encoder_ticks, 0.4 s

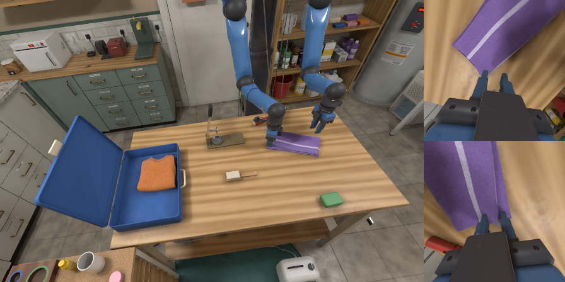R joints -12 19 86 1 -106 -50, 530 -116 19, -3 1 -100, 89 -46 -4, 28. L joints -10 19 96 5 -112 -68, 534 115 75, 3 -9 -100, -98 -17 -1, 29. Torso joints 728. Base. Camera 1171 -445 837, -66 2 -75, 13 99 -8
1913,2261,3022,2063,841,1478,28,1932,2259,3139,2107,777,1276,29,728,0,0,2048

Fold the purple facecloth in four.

1908,2254,3032,2063,838,1483,15,1932,2259,3139,2107,777,1276,29,728,0,0,2048
